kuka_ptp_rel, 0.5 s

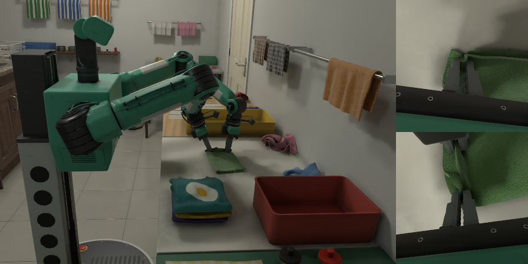R joints 111 -13 -117 91 -95 63 106, 525 187 25, 42 2 -91, 0 -100 -2, 5. L joints 109 30 -124 91 -66 71 49, 611 182 18, -12 -1 -99, -1 -100 1, 8. Torso joints 503. Base. Camera 315 -1192 610, 11 93 -34, 99 -10 3

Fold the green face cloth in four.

R: PTP_REL {A1 2.61, A2 7.63, A3 2.59, A4 7.45, A5 -2.62, A6 -4.10, A7 1.20}
R: GRIP(4.8)
L: PTP_REL {A1 3.09, A2 -5.56, A3 0.07, A4 -3.01, A5 2.43, A6 7.96, A7 4.02}
L: GRIP(5.2)
